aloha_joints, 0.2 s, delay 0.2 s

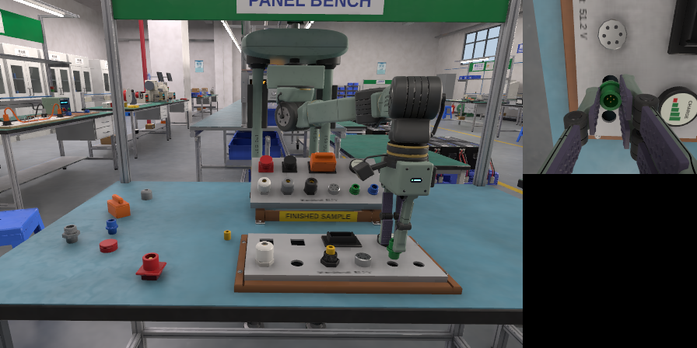R joints -35 99 91 50 83 94 74, 893 119 76, 0 0 -100, -100 -2 0, 18. Torso joints 598. Base. Camera 1428 -127 336, -97 1 -26, 0 100 1
[-0.619, 1.721, 1.595, 0.877, 1.441, 1.646, 1.284, 0.15, 0.598, 0.000, 0.000, 0.000]

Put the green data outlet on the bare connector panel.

[-0.618, 1.708, 1.601, 0.882, 1.448, 1.632, 1.297, 0.00, 0.598, 0.000, 0.000, 0.000]
